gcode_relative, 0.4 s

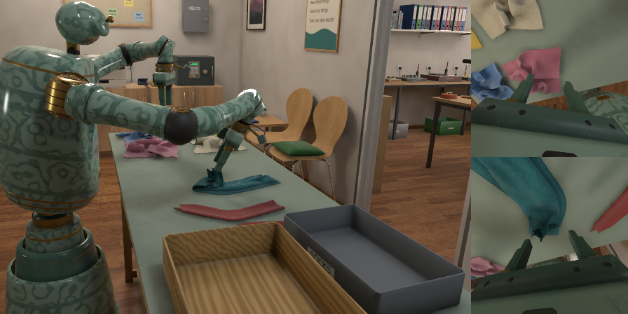R 508 -223 89, -42 14 -90, -26 -97 -3, 73. L 420 206 212, 1 0 -100, -50 -87 -1, 60. Base. Camera 153 -1426 469, 31 91 -28, 95 -32 2

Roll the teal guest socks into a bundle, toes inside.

T1 G91 G1 X-11.1 Y8.1 Z2.2 A-0.4 B-6.4 C13.5 S63.4
